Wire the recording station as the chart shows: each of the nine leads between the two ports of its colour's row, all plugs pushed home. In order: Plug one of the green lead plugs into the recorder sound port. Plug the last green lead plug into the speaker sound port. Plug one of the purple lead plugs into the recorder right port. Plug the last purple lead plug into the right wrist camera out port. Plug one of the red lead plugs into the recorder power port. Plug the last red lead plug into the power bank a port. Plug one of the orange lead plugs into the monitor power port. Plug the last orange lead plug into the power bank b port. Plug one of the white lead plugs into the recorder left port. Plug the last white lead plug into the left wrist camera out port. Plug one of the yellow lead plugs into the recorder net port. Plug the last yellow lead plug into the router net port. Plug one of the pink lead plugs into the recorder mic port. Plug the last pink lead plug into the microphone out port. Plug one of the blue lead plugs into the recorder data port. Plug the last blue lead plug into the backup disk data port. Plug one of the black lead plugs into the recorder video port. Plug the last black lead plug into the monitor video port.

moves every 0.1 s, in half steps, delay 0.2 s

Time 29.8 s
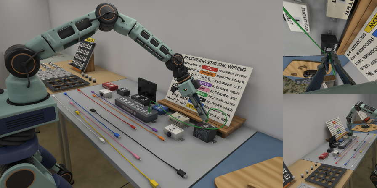C522 R575609452551582473547500588009e464507471

R500510500
R500512500
R500512500
R500510500
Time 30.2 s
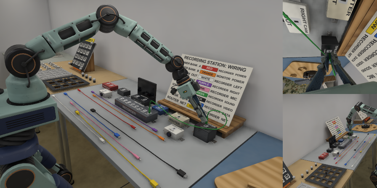C522 R575611452551581473547500588009e465508471

hold
hold
hold
R500510500
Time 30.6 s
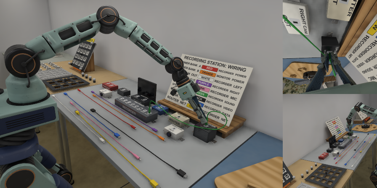C522 R575612452551581473547500588009e465509471

R500516500
R500522500
R500526500
hold
hold
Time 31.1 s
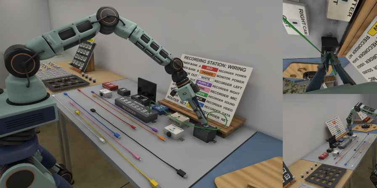C522 R575613452552581473547500588009e465510472

R500506500
R500498500
hold
R500496500
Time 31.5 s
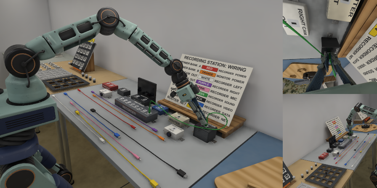C522 R575614452552581473547500588009e465510471

hold
hold
R500496502500500500515
R500496502500500500508
R498498500
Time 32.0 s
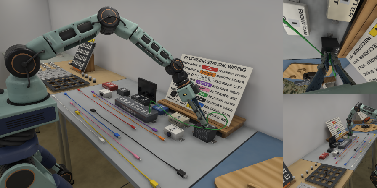C522 R575614452551582473547500588010e466510471

hold
hold
hold
R500502500
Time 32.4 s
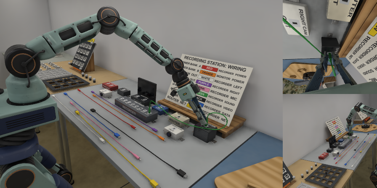C522 R575613452551582473547500588018e465509471

hold
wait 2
R489482507
R480462511502498500500
R474446513503486505500
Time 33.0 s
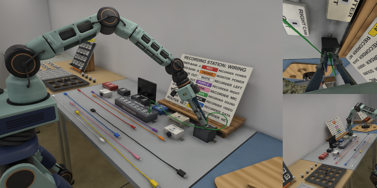C522 R575613452551582473547500588018e464508471

R474442511506474515500
R480442509508460523500
R484444508507450527500
R481450507505446530500
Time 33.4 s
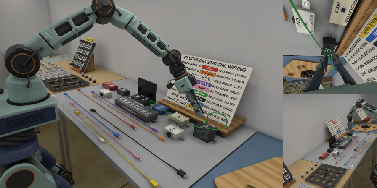C522 R569602455549586483534500594018e461493460

R475460508505444530540
R465474509501444531540
R457486509498444532540
R455496509496444532535
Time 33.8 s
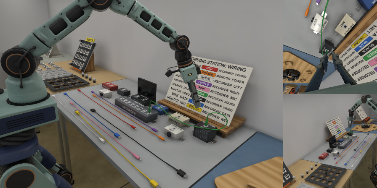C522 R564592457533595501494501600021e463489441

R457502509493444529500
R456506507488444528500
R455506509484444527500
R456508507482446525500
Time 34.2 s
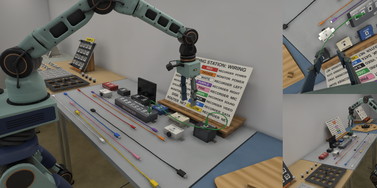C522 R554591459509599505452500588060e467493438

R459510508481446521500
R461510508478446520500
R460510506476446518500
R462512505473446515500
